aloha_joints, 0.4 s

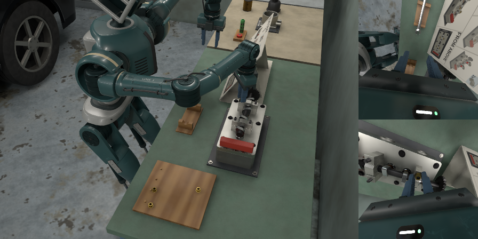R joints 94 3 -86 67 -88 95 -147, 506 36 992, 0 0 -100, -53 85 0, 19. L joints 141 65 -116 128 -61 95 -30, 314 254 1082, -1 0 -100, 100 0 -1, 47. Torso joints 374. Base. Camera 616 -1061 1823, -24 71 -66, 95 32 0
[2.454, 1.140, -2.019, 2.242, -1.067, 1.650, -0.526, 0.42, 1.638, 0.052, -1.502, 1.177, -1.540, 1.666, -2.574, 0.17, 0.374, 0.000, 0.000, 0.000]

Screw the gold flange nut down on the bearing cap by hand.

[2.454, 1.140, -2.019, 2.242, -1.067, 1.650, -0.526, 0.42, 1.638, 0.051, -1.502, 1.176, -1.540, 1.666, -2.606, 0.02, 0.374, 0.000, 0.000, 0.000]
